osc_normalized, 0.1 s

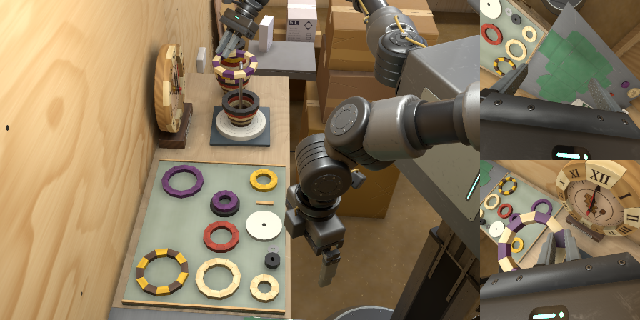R 323 -726 304, 66 26 -70, 36 -93 0, 17. L 454 60 395, 0 0 -100, 0 100 0, 110. Base. Camera 741 461 1091, -26 -66 -70, -93 37 0

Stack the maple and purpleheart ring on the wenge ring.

[-0.052, -0.049, -0.023, 0.000, 0.000, 0.000, 1.00, 0.000, 0.000, 0.000, 0.000, 0.000, 0.000, -1.00, 0.000, 0.000, 0.000]
